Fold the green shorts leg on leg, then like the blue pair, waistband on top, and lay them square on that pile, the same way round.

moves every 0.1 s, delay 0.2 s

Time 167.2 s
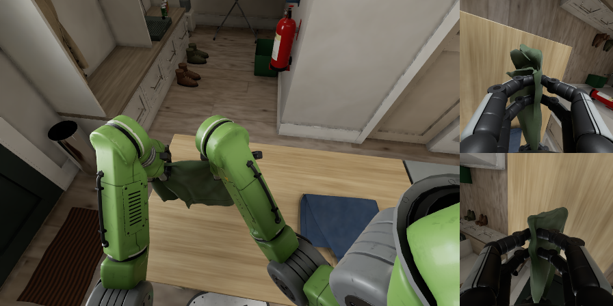C554 R495633337498591541504541409002t518488644i518506642m482507642r482490644e534626267 L451632335498592540495460592002t518511644i518493642m482493643r482510644e450624251

hold
hold
hold
hold
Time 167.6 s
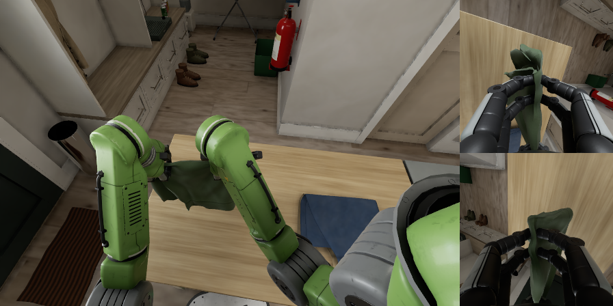C554 R495633337498591541504541409002t518488644i518506642m482507642r482490644e534626267 L451632335498592540495460592002t518511644i518493642m482493643r482510644e450624251

hold
hold
hold
hold
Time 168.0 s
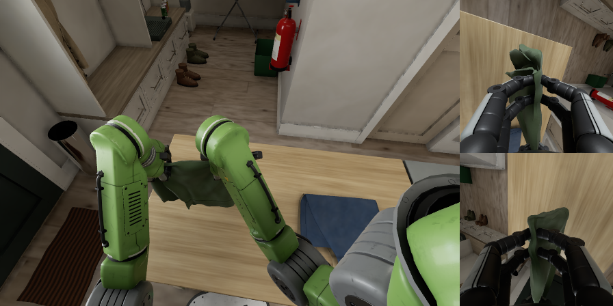C554 R495633337498591541504541409002t518488644i518506642m482507642r482490644e534626267 L451632335498592540495460592002t518511644i518493642m482493643r482510644e450624251

hold
hold
R500499499500499500500
hold
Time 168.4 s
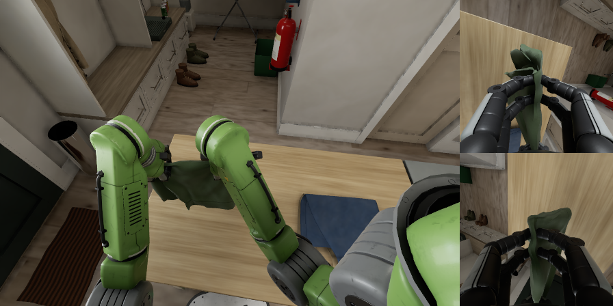C554 R495633337498591541504541409002t518488644i518506642m482507642r482490644e534626267 L451632335498592540495460592002t518511644i518493642m482493643r482510644e450624251

hold
hold
hold
L500499498501500500500
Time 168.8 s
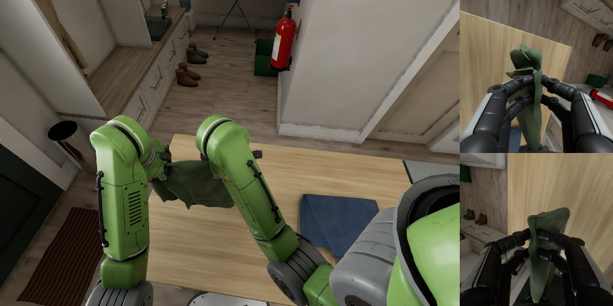C554 R495633337498591541505541409002t518488644i518506642m482507642r482490644e534626267 L451632335498592540495460592002t518511644i518493642m482493643r482510644e450624251

hold
hold
hold
hold
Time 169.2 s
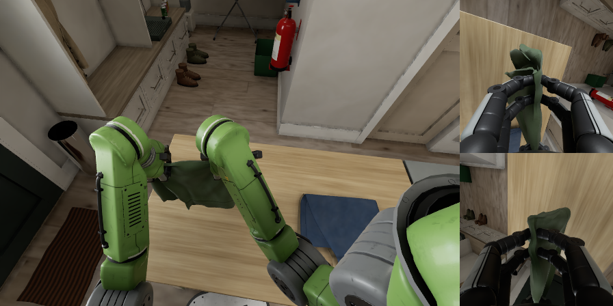C554 R495633337498591541505541409002t518488644i518506642m482507642r482490644e534626267 L451632335498591540495460591002t518511644i518493642m482493643r482510644e450624250

hold
hold
B499499499
B494495496
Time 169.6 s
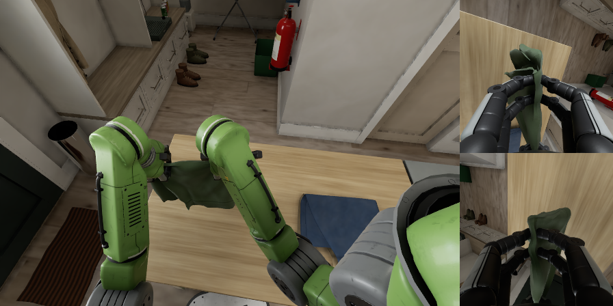C554 R495633337498591541505541409002t518488644i518506642m482507642r482490644e534626267 L451632335498591540495460591002t518511644i518493642m482493643r482510644e450624250

B487489492
B479482487
R506497496501500501500 L506496496 B472477482
B465472478
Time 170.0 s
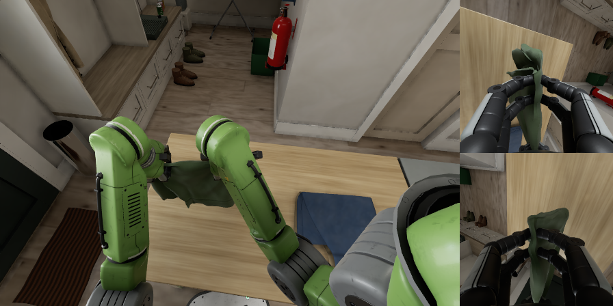C554 R496633336499592540505540409002t518488644i518506642m482507642r482490644e535626267 L452633335499592540495460591002t518511644i518493642m482493643r482510644e451624249

B459467475
Rt501530482 B455463472
B452461470
Ri500463473m500463473 B449459468
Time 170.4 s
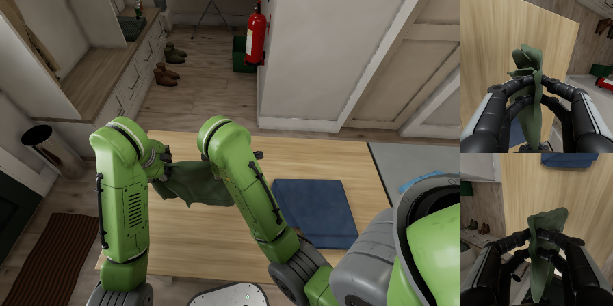C554 R496633337498591541505541409002t518488644i518506642m482507642r482490644e532626269 L451632335498591540495460591002t518511644i518493642m482493643r482510644e447624251

Rr500542469 B447458467
Rt500530481 B446458466
B446458466
B448459467
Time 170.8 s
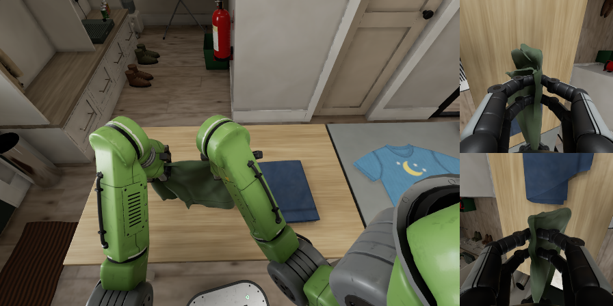C554 R495633337498591541505541409002t518488644i518506642m482507642r482490644e531626269 L451632335498592540495460591002t518511644i518493642m482493643r482510644e446624251

Rt501530481 B452461470
B456464472
B460468475
B466473479
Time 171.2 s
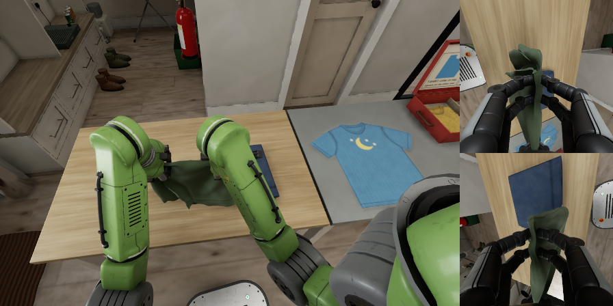C554 R495632338497591541505541409002t518488644i518506642m482507642r482490644e530626270 L450632336498591541495459591002t518511644i518493642m482493643r482510644e445624252

R497500499 B473478483
B480483487
B487489492
B494495496
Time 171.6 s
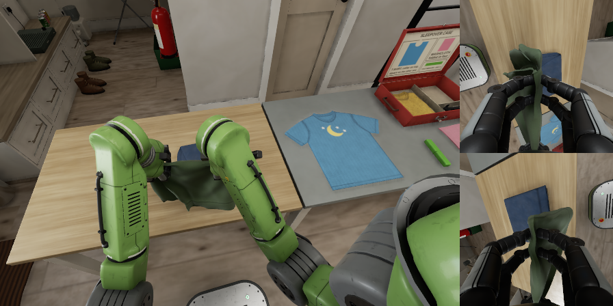C554 R495632338497591541505541409002t518488644i518506642m482507642r482490644e531626269 L450632336498591541495459591002t519511644i518493642m482493643r482510644e447624252

hold
hold
hold
hold
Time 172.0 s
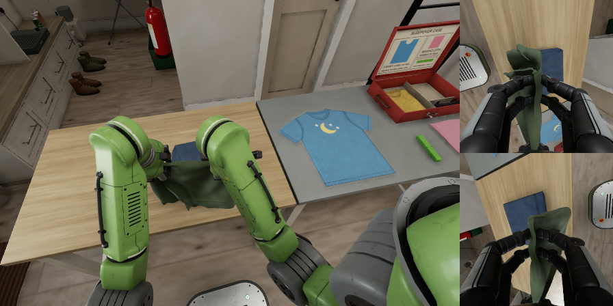C554 R495633337498591541505541409002t518488644i518506642m482507642r482490644e534626268 L450632336498591541495459591002t519511644i518493642m482493643r482510644e449624251

hold
hold
R501499499
hold
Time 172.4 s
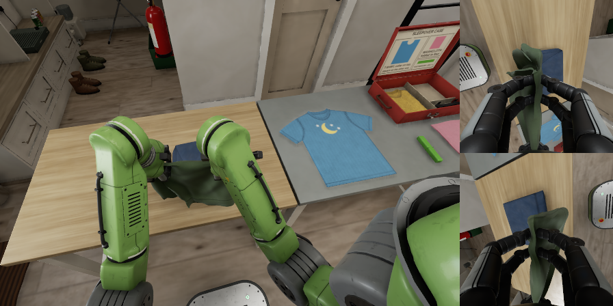C554 R495633337498591541505541409002t518488644i518506642m482507642r482490644e535626267 L451632335498591540495459591002t519511644i518493642m482493643r482510644e450624250

L499500500
hold
hold
hold
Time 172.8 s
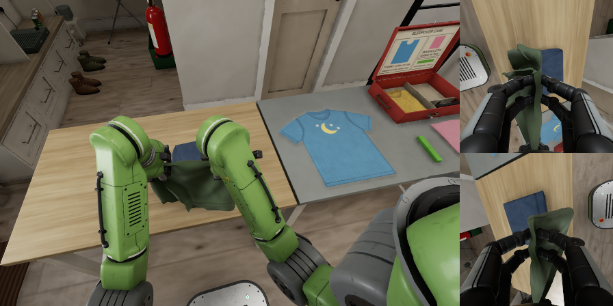C554 R495633337498591541505541409002t518488644i518506642m482507642r482490644e534626267 L451632335498591540495460591002t519511644i518493642m482493643r482510644e450624251

hold
hold
hold
hold
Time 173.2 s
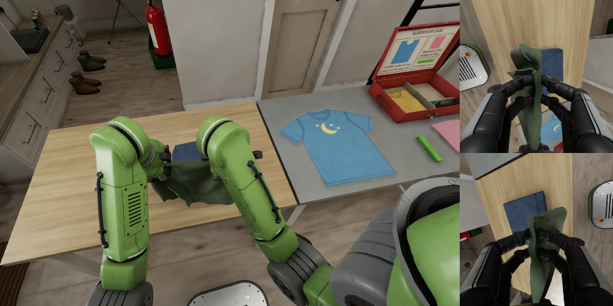C554 R495633337498591541505541409002t518488644i518506642m482507642r482490644e534626268 L451632335498591540495459591002t519511644i518493642m482493643r482510644e449624251

hold
hold
hold
hold
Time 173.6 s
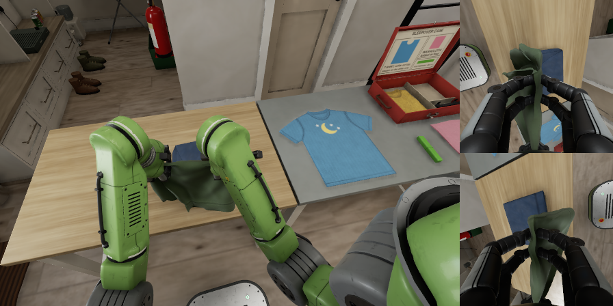C554 R495633337498591541505541409002t518488644i518506642m482507642r482490644e534626267 L451632335498591540495460591002t519511644i518493642m482493643r482510644e450624250

hold
hold
hold
hold
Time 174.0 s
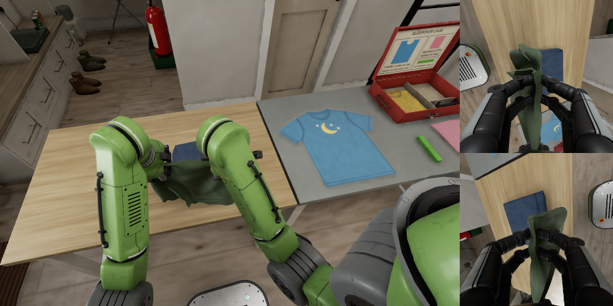C554 R495633337498591541505541409002t518488644i518506642m482507642r482490644e534626268 L451632335498591540495459591002t519511644i518493642m482493643r482510644e450624251

hold
hold
hold
hold
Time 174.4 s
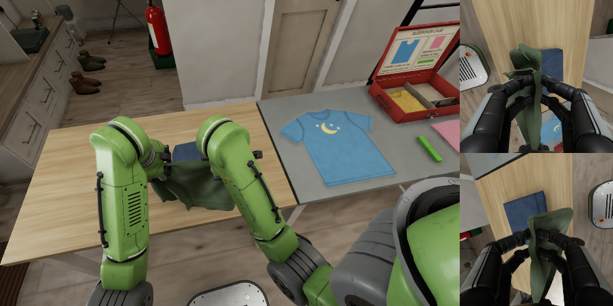C554 R495633337498591541505541409002t518488644i518506642m482507642r482490644e534626267 L451632335498591540495460591002t519511644i518493642m482493643r482510644e450624251

hold
hold
hold
hold
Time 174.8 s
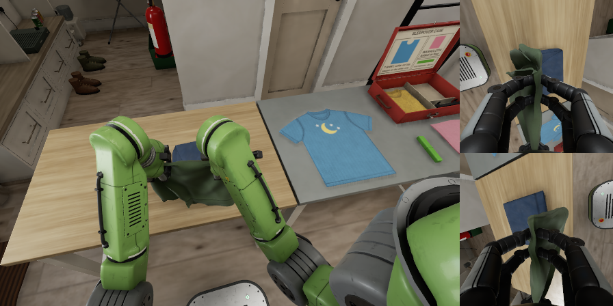C554 R495633337498591541505541409002t518488644i518506642m482507642r482490644e534626267 L451632335498591540495460591002t519511644i518493642m482493643r482510644e450624251

hold
hold
hold
hold
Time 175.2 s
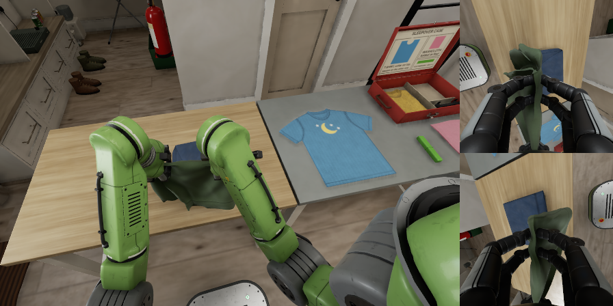C554 R495633337498591541505541409002t518488644i518506642m482507642r482490644e534626267 L451632335498591540495460591002t519511644i518493642m482493643r482510644e450624251

hold
hold
hold
hold
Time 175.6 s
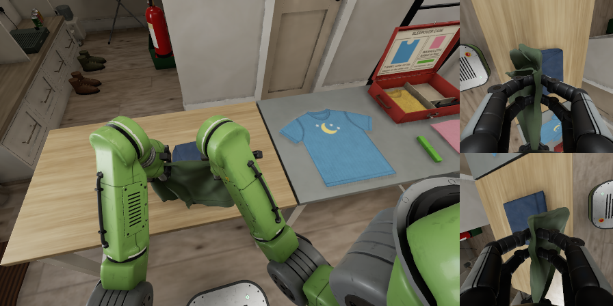C554 R495633337498591541505541409002t518488644i518506642m482507642r482490644e534626267 L451632335498591540495460591002t519511644i518493642m482493643r482510644e450624251

hold
hold
hold
hold
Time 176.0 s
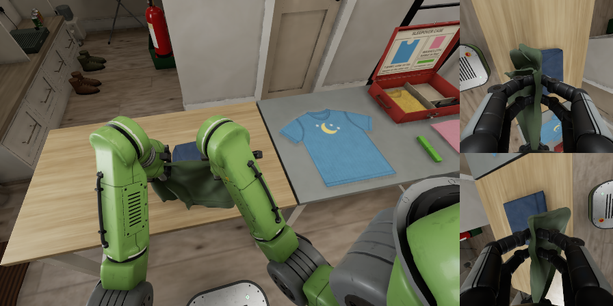C554 R495633337498591541505541409002t518488644i518506642m482507642r482490644e534626267 L451632335498591540495460591002t519511644i518493642m482493643r482510644e450624251

hold
hold
hold
hold
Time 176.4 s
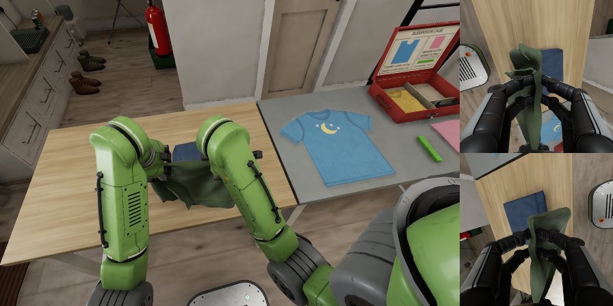C554 R495633337498591541505541409002t518488644i518506642m482507642r482490644e534626267 L451632335498591540495460591002t519511644i518493642m482493643r482510644e450624251

hold
hold
hold
hold
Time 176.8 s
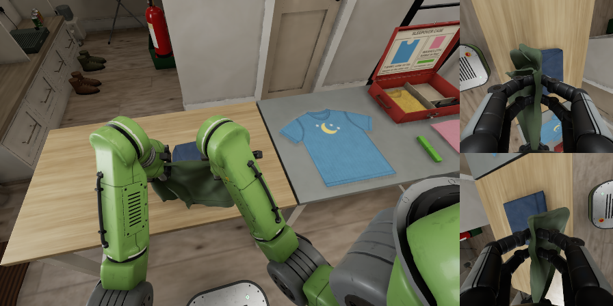C554 R495633337498591541505541409002t518488644i518506642m482507642r482490644e534626267 L451632335498591540495460591002t519511644i518493642m482493643r482510644e450624251

hold
hold
hold
R505499499500499500500 L505499496500499500500
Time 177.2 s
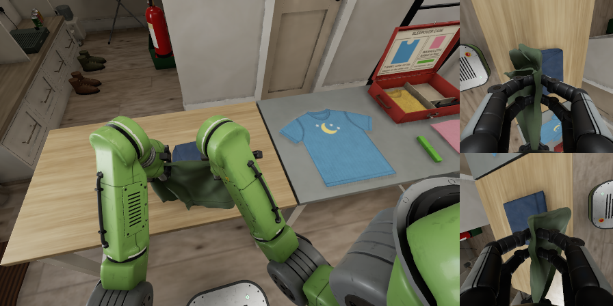C554 R495633337498591541505541409002t518488644i518506642m482507642r482490644e534626267 L451632335498591540495460591002t519511644i518493642m482493643r482510644e450624251

R510500499499498500500 L511500493499497500500
R515501499499496500500e509499495 L517501489499496500500
R518502499499495500500e511497492 L520503487499495500500
R520504500498495500500 L522505487498494500500
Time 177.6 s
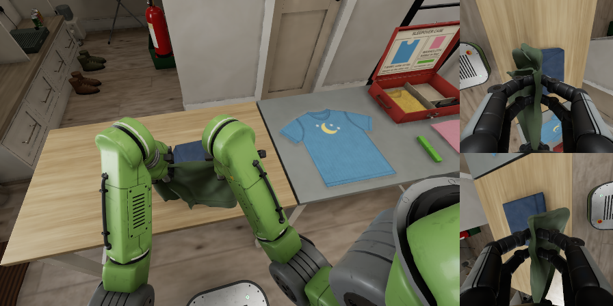C554 R498633337497592540507540409002t518488644i518506642m482507642r482490644e536626267 L454633334497592540492460591002t519511644i518493642m482493643r482510644e450624250

R520507501498494499500 L521508488498494500500
R516509501498493499500 L518509491498494500500
R512510501498493499500 L514510493497493500500
R508510501498494499500 L509511495497494499500
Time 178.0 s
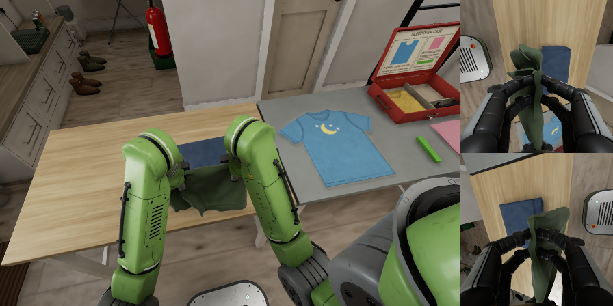C554 R506637338494593537516537409002t518488644i518506642m482507643r482490644e539627264 L462636329494593537484462591002t518511644i518493642m482493643r482510644e452625247

R504511500497495500500 L505512497497495499500
R501515501496498499500m500462472 L501515500497497499500e500501501
R500519502496500498500 L499519502496499499500
R499521504495500499500 L498522504495500499500
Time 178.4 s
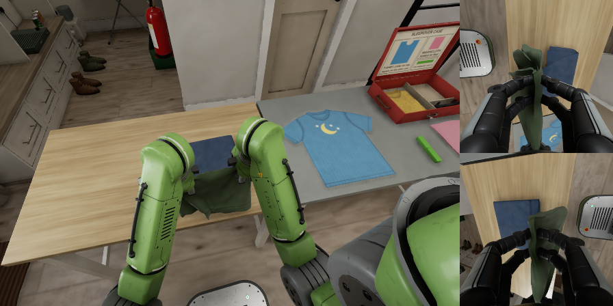C554 R509642339491594532524533409002t518489644i518507642m482507643r482490644e541629263 L466642327491594532476467591002t518511644i518493643m482493643r482510644e453626246

R498521506495500499500r500542468 L498522506495500498500
R497520508496500499500i500462472 L498520507496500498500
R497518508496500499500 L497518508496500499500
R497516509496500499500 L497515510496500499500m500538472
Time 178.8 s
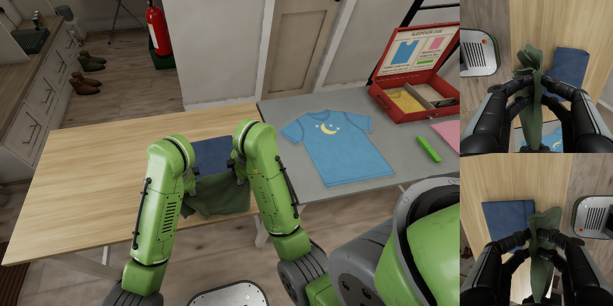C554 R508652341493597525524525406002t518489644i518507643m482507643r482490645e540631265 L465652330493597525475475593002t518511644i518493643m482493643r482510644e453628249

R497514512497500499500 L496514512497500499500
R496513514497500499500 L496514514497500499500
R496513516497500499500 L496513516497500499500
R496513517496500499500 L495512517497500499500
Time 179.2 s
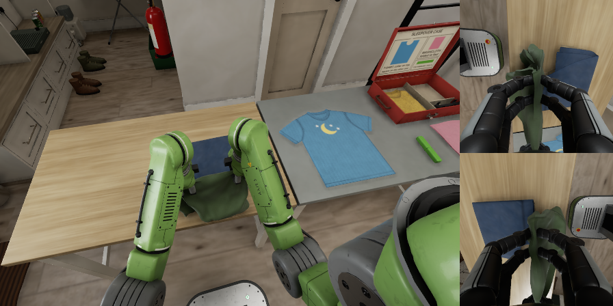C554 R507659346495598519525519405002t518489644i518507643m482507643r482490645e538632270 L464659335495598519475481595002t518511644i518493643m482493643r482510644e453629253

R495513517496500499500 L495513517497500499500i500538472
R495512517497500499500 L495513517496500499500
R495512516497500499500 L495512516497500499500
R496513516497500499500 L496512515497500499500
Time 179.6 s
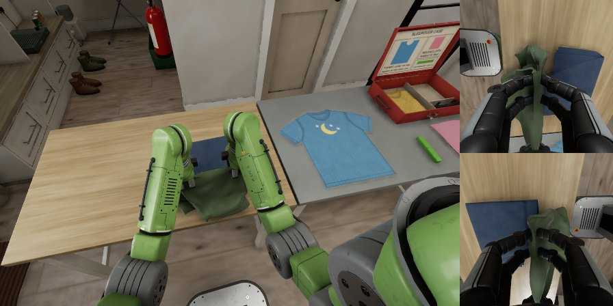C554 R505665354497599512525513404002t518489644i518507643m482507643r482490644e535632279 L462665342496599513474487596002t518511644i518493643m482493643r482510644e453629261

R496513515498500500500 L495513515497500499500t500471482
R496513515498500500500 L495513515498500499500
R496513515497500499500 L496513515498500499500
R495513515497500499500 L496513515497500499500
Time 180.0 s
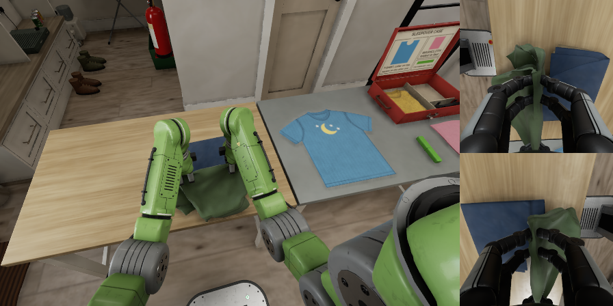C554 R503671361498600508525508404002t518489644i518507643m482507643r482490644e532631286 L460671350498600507474493596002t518510644i518492643m482493643r482509644e453627270

R495513515498500500500 L495513516497500499500
R496512515498500500500e494490518 L495512516498500499500m500539471e499497512
R496511516498500499500e494489520 L496512515498500499500e498496520
R495511516 L496511516
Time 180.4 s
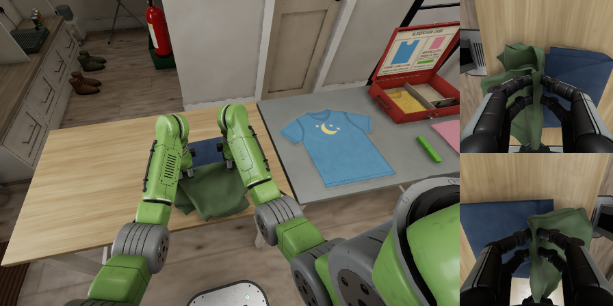C554 R501678368499600502525503403002t518489644i518507643m482507643r482490644e529629294 L458678357499600502474498597002t518510644i518492643m482493643r482509644e453625278

R495510516500500500500 L495510516
R496509515 L495508515
R496507514 L496507513
R497505510 L497505510
